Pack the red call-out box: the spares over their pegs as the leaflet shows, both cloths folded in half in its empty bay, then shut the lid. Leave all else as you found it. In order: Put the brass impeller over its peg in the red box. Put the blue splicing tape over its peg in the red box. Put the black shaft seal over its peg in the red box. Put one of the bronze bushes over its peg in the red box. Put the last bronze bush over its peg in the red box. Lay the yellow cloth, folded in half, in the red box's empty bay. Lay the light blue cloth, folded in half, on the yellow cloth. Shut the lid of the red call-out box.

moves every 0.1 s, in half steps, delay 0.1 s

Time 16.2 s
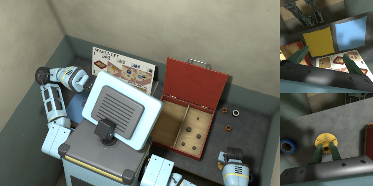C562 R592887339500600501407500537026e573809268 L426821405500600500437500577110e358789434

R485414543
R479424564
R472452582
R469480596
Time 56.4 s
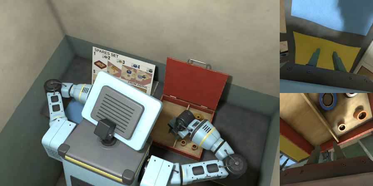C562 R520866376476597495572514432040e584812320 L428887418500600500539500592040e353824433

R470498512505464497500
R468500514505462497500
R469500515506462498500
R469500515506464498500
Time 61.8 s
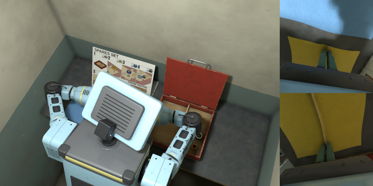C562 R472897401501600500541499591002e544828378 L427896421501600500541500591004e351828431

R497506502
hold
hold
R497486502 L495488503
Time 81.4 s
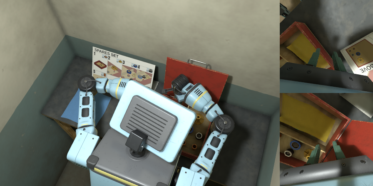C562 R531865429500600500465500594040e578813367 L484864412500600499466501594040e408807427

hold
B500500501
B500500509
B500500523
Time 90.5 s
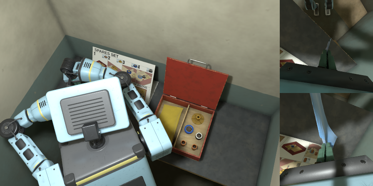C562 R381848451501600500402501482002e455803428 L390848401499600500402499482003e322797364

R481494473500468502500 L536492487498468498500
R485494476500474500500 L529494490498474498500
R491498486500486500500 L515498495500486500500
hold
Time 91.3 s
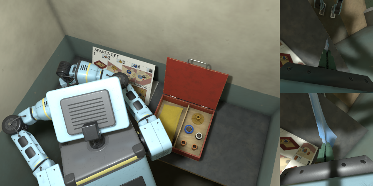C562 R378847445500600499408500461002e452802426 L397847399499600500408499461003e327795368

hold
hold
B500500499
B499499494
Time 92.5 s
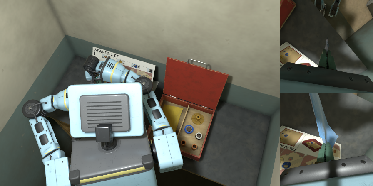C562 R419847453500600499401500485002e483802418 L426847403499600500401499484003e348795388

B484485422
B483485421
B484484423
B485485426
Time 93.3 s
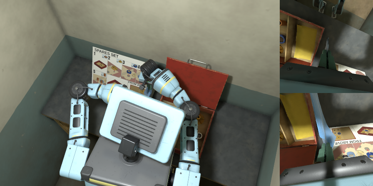C562 R494847441499600500404500528002e537802382 L479847393499600501404499527003e403795413

B493493465
B496495477
B498498489
hold
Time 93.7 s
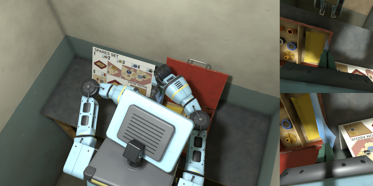C562 R508847435499600500407500536002e548802370 L490847388500600501407499536003e417795415

hold
hold
hold
hold
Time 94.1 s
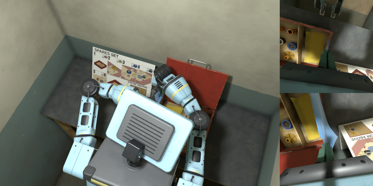C562 R508847435500600500407500536002e548802369 L489847388500600501407499536003e418795415

R500500500 L500500500
hold
hold
hold
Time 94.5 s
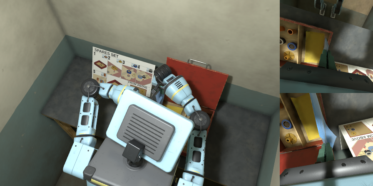C562 R508847435500600500407500537002e548802369 L489847388500600501407499536003e418795415

hold
hold
hold
hold
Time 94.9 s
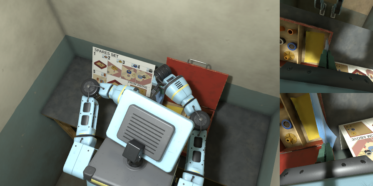C562 R508847435500600500407500537002e548802369 L489847388500600501407499536003e418795415

hold
hold
hold
hold
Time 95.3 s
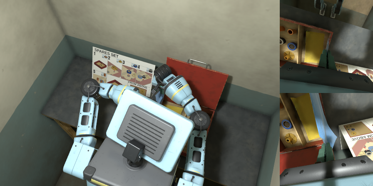C562 R508847435500600500407500537002e548802369 L489847388500600501407499536003e418795415

hold
hold
hold
hold
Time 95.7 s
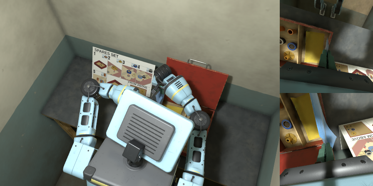C562 R508847435500600500407500537002e548802369 L490847388500600501407499536003e418795415

hold
hold
R502520499 L502520499
R506544499500502500500 L503544498500502500500
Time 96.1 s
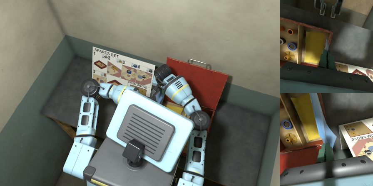C562 R508849434500600500407500537002e549803369 L490848388500600501407500536003e418796415

R511566498 L505564497
R514570496500502500500 L508572497500502500500
R519568493500502500500 L515570493500502500500
R525560491 L524560490
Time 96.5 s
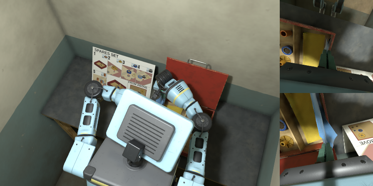C562 R510861434500600499407500538002e551809369 L491861387499600501407499537003e419802416

R533550489 L532550487
R538546486 L537546484e543520494
R540544485 L539542483
R540542485 L539542483
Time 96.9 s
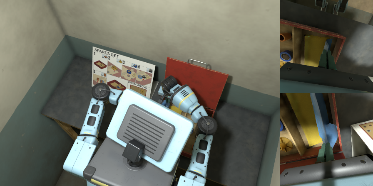C562 R518873431500600499407500538002e559815367 L498872385499600501407499537003e427809415

R538542486 L539542483
R537542484 L537542484
R534540486501502502500 L534540486501502502500
R530536488502502503500 L530536488
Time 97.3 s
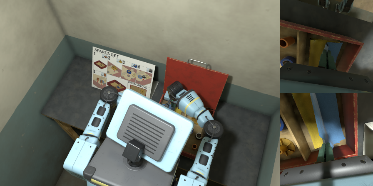C562 R526882427499600499407500538002e566820363 L506881381499600501407499537003e436814413

R529534489502500503500 L528534488502500503500
R527534490502500503500 L526532489502500503500
R525532491502500503500 L524532490502500503500
R521528492502500503500 L521528492500500504500
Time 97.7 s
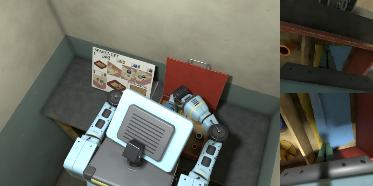C562 R532890425496600501408496538002e573825358 L513889379496600503407496537003e446820409

R513516494 L513516494
hold
hold
hold
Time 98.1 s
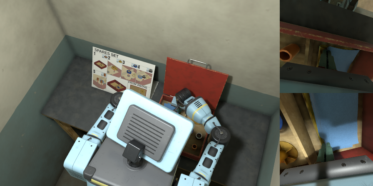C562 R534892424495600501408495538002e575826357 L515891378495600503407494537003e449821407

R501502502500500500511 L500500500500500500511
hold
hold
hold
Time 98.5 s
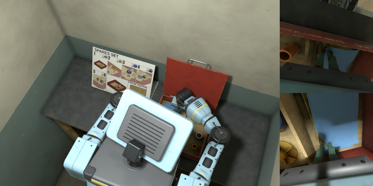C562 R534892424495600501408495538013e575826357 L514891378495600503407494537014e448821408

hold
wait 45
R502500499 L502500499
R510498496498500497500 L510496496500500496500
R518492496497502492500 L519490493497500492500
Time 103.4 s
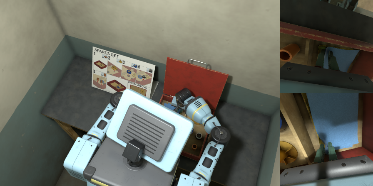C562 R534892424496600501408495538013e575826357 L515891378495600503407495537014e449821407

R517476497 L516476492497500492500e501484502
R510460496498500497500 L510460496
R505442497 L503442498499500498500
R502432499 L502432499
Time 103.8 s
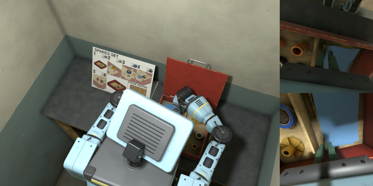C562 R537886423499600500408500539013e576823357 L518885377500600501407499538014e449818408

R500438500 L500438500
R502456499 L499454503
R517476494 L504464514506508501500
R536486490500500500527 L508464528513516502517
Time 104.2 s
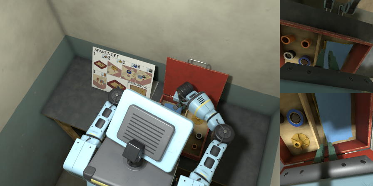C562 R538874423499600499408500539013e577817357 L518873377500600501408499538014e448812409

R561490481 L514456538517524501500
R579488475 L516450544520528502500e510452494
R590488470 L517448546523530502500e509450492
R595488467 L515446547523530502500e506452491
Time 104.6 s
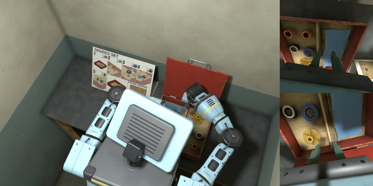C562 R552872419499600500408500539040e586816351 L521863386500599515416492554031e450804408

R598486468502500499500 L515444547523530502500
R596486469 L518446548523528502500
R596486469 L518448548522528501500
R598486468 L518446548522530501500
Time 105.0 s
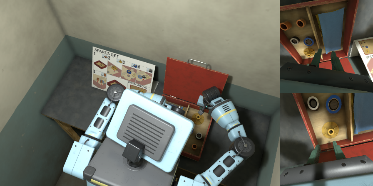C562 R572869412500600500408500539040e596814340 L524851396504595530430481569031e450795406

R596486469 L516444549523530502500
R594484470 L518444548523528502500
R593486471 L518446545523528502500
R584488472 L518446545523530502500e490466495
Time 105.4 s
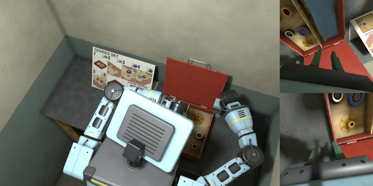C562 R593865405499600500408499539040e604812329 L528840406511589544447468578031e449788405

R565492479 L518444545523530502500e489464493
R544494487 L518444545520528502500
R521498492 L518446545520528502500
L520440547522530501500
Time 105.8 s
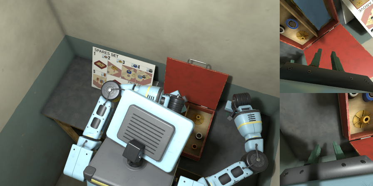C562 R606864401499600500408500539040e607812324 L532828416520582554465454582031e447781404

L518444545523530502500
L518444545523530502500
L520444544522530501500
L520444544522530501500e481482500
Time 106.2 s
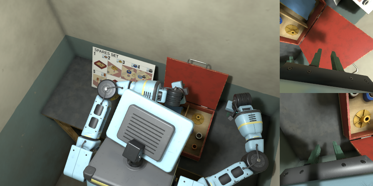C562 R606864400500600500408500539040e607812323 L536815425532573561484441579031e443777404

L519444542523530502500e483482499
L519444542523528502500e486488500
L519446542522528501500e485494502
L521444541522530501500e485494502
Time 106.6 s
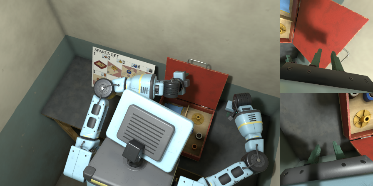C562 R606864400500600500408500539040e607811323 L541804435544563564501428570031e440774404

R501498502 L520442540522530501500
L518446541522528501500
L517454534520524502500
L514464527515520502500
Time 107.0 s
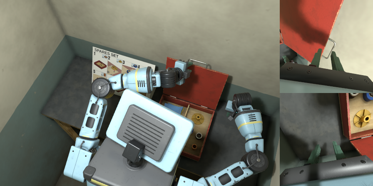C562 R606864401500600500408500539040e607811323 L545792443557553562516418556031e437773404

L508480514507512500500
hold
hold
hold
L511510510500500500492
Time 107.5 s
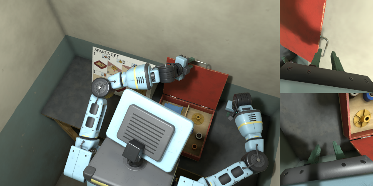C562 R606864401500600500408500539040e607811323 L546788446562551560520416550031e437774405

L524518520
L532524525501500502500
L530524526
L523520521
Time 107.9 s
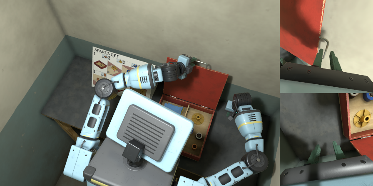C562 R606864401500600500408500539040e607811323 L550791449561551560520416550023e442777404

L514512515
L509506511
L506504506
L504504502
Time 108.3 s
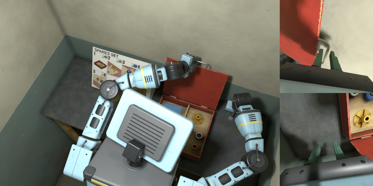C562 R606864401500600500408500539040e607811323 L554794453561551560521416550023e447780403

hold
hold
L500500500500500500478
hold
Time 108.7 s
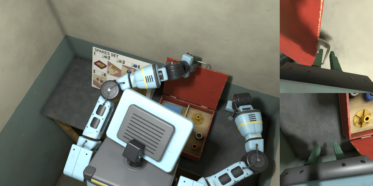C562 R606864401500600500408500539040e607811323 L555795453561551561521416550023e447780404

hold
hold
L499498498
L491496482497498499500
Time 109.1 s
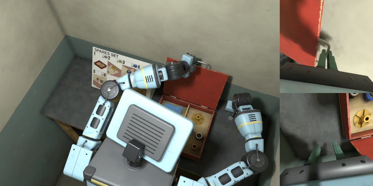C562 R606864401500600500408500539040e607811323 L554795453561551560521416550007e447780403

L483492461494498501500e477480500
L474492436488500503500e469470500
L467492417483500503500e462468500
L463498406482500504500e463474502
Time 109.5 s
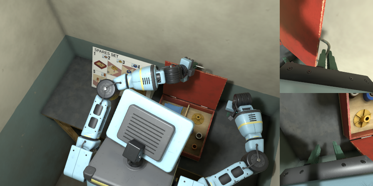C562 R606863401500600500408500539040e607811323 L550793443559556558523419554007e443776404

L463504403482500504500e467476499
L463512403482500504500e468478498
L462520401480500505500
L463526403480500505500
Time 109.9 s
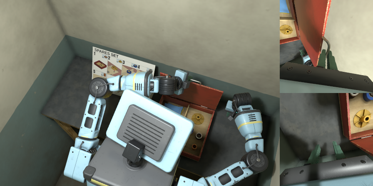C562 R606864401500600500408500539040e607811323 L542794422557565551526427563007e436770403

L464532404482500504500
L465540406482500504500e486492500
L466544408480500505500
L469550411480500505500
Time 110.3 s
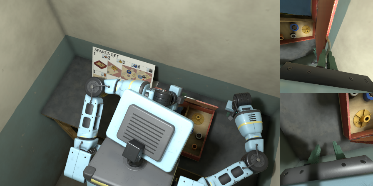C562 R606863401500600500408500539040e607811323 L533802402553573543530437572007e432768403

L470556413480500505500
L472564416480500505500
L474570420483500506500e510514505
L475574426483500506500e515516505
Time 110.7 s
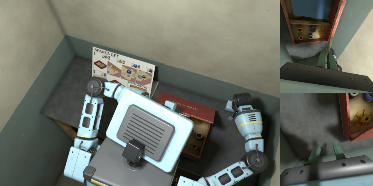C562 R606864401500600500408500539040e607812323 L525816382549581532532449580007e432770404

L477578429481500507500e519522507
L480582433481500507500
L480586437483500506500
L484590444483500506500
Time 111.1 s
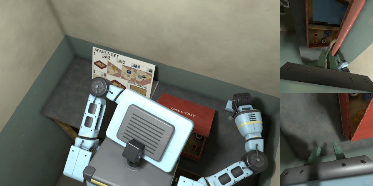C562 R606864401500600500408500539040e607811323 L520830370545586523534460585007e435774405

L486592450481502507500
L488586458483502506500e523550511
L492580465484500505500e520548509
L495570473487500506500e519548507
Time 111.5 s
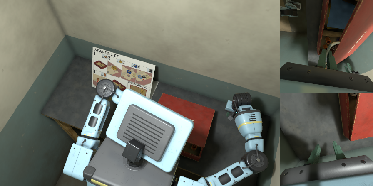C562 R606864401500600500408500539040e607811323 L516849360541590512536471589007e440784408

L496562479489502505500e513542506
L499554484489502502500
L502548487492502503500
L501542490492500503500
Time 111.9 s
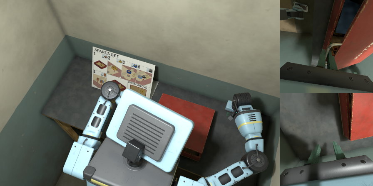C562 R606864401500600500408500539040e607811323 L514862357539592505536479591007e443793409

L502538492492500503500
L503534493492500503500
L503530493494502501500
L504526495496502500500
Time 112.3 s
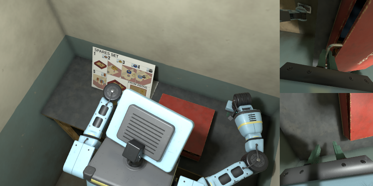C562 R606864401500600500408500539040e607811323 L514870355537593501536484592007e444800410

L502524496496500500500
L503520498496500500500
L503518498
L503516498497502502500
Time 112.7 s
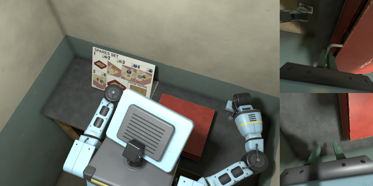C562 R606864401500600500408500539040e607811323 L514875355536593499537487592007e444804410

L503514498
L503512498
L503510498497500499500
L504508500e502502499
